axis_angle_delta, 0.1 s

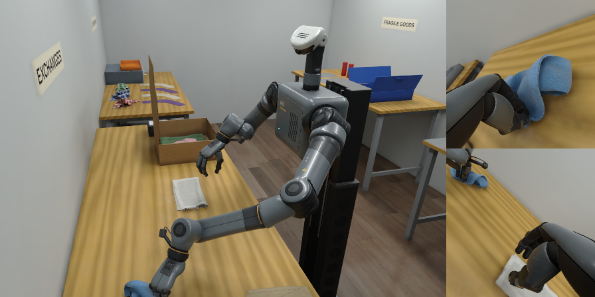R 422 -76 189, 1 2 -100, 98 19 1, 34, tips 17 21 123, 26 72 125, 6 72 124, -15 72 121. L 671 383 19, 0 0 -100, -69 -72 0, 0, tips 17 -38 123, 23 -47 124, 6 -52 125, -13 -47 121. Base. Camera 691 1153 860, -23 -88 -41, -97 25 1

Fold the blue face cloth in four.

right position: 0.0 0.0 0.0; gripper: 3.4; thumb: 0.0 0.0 0.0; index: 0.0 0.0 0.0; ring: 0.0 0.0 0.0
left position: 0.0 0.1 -0.2; rotation: 0.29 0.79 0.54 0.1; thumb: 0.5 -3.4 -1.7; index: -0.2 1.8 -0.9; middle: 0.0 1.2 -0.6; ring: 0.0 0.0 0.0
base: 0.0 0.0 0.0
